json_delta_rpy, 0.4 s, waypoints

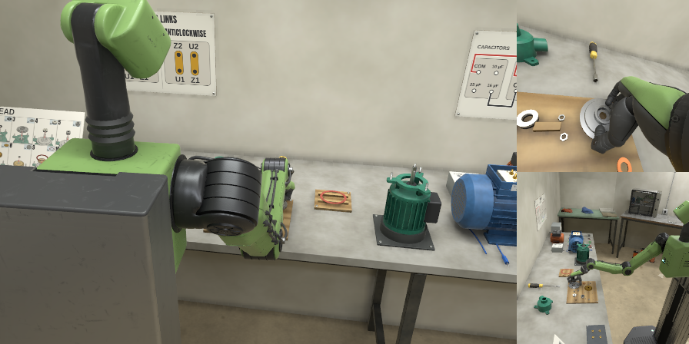R 705 -212 7, 11 21 -97, 89 -45 0, 28, tips 16 17 107, 16 77 108, 6 44 74, -10 40 66. Base. Camera -546 -270 767, 89 8 -46, 10 -100 2

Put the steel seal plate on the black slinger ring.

{"arm": {"position": {"x": 0.0, "y": -0.2, "z": -0.7}, "grip": 0.19, "thumb": {"thumb_x": 1.0, "thumb_y": 6.0, "thumb_z": 0.0}, "index": {"index_x": 0.7, "index_y": -9.6, "index_z": 0.0}, "middle": {"middle_x": 0.0, "middle_y": 0.4, "middle_z": -0.8}, "ring": {"ring_x": 0.0, "ring_y": -0.1, "ring_z": 0.0}}}
